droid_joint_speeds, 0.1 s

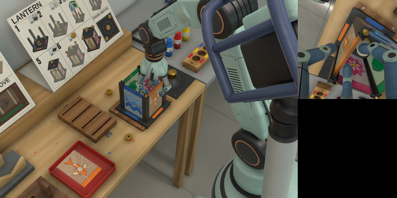R joints 31 13 116 7 45 -17, 337 -209 137, -2 1 -100, 95 -33 -3, 44, tips 0 -31 147, 26 15 146, -26 15 147. Torso joints 235. Base. Camera 59 656 1099, 22 -63 -74, -94 -33 0

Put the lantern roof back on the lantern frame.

[0.01, -0.08, -0.04, -0.01, 0.12, 0.01, 0.69, 0.000, 0.000, 0.000, 0.000, 0.000, 0.000, 0.000, 0.000, 0.000, 0.000, 0.000, 0.000, 0.00]
